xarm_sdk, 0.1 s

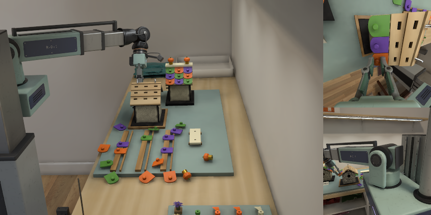R 330 -476 144, -49 1 -87, -87 1 49, 17. Base. Camera -1458 -717 730, 93 8 -36, 6 -100 -5
arm.set_servo_cartesian([329.8, -475.8, 144.2, 150.5, 0.3, -91.0])
arm.set_gripper_position(150)
base.move(0.0, 0.0, 0.0)

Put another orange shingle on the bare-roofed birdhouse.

arm.set_servo_cartesian([334.8, -475.6, 153.2, 150.5, 0.3, -91.0])
base.move(-0.2, 0.1, 0.0)
